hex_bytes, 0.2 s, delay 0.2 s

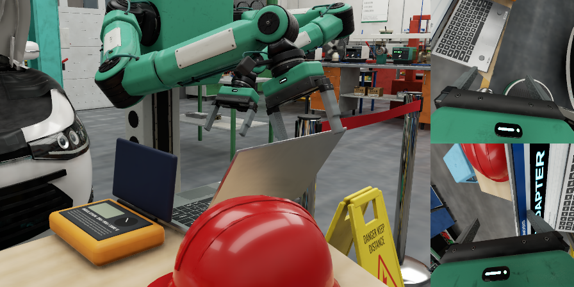R 168 156 768, 27 91 -31, -60 41 69, 110. L 28 220 1184, -36 81 -46, -78 0 62, 110. Camera 1109, 0 22 98, 100 0 0

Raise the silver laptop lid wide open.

7FF80080080080080000C80080080080080080000B
